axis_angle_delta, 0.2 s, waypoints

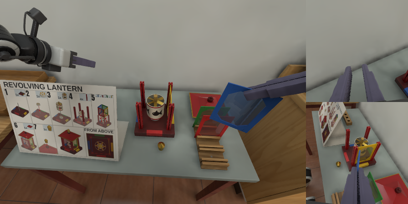R 386 -237 331, 37 62 -69, 87 -48 3, 2. L 615 254 277, 74 -28 -62, -35 -94 0, 24. Base. Head 0 47. Camera 150 0 551, 69 0 -73, 0 -100 0

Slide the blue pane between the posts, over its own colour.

right position: 1.4 2.6 4.8; rotation: 0.04 0.04 -1.00 16.4; gripper: 0.0
left position: 0.0 0.0 0.0; rotation: -0.44 0.20 0.87 0.4
base: 0.0 0.0 0.0
head: -0.1 0.0
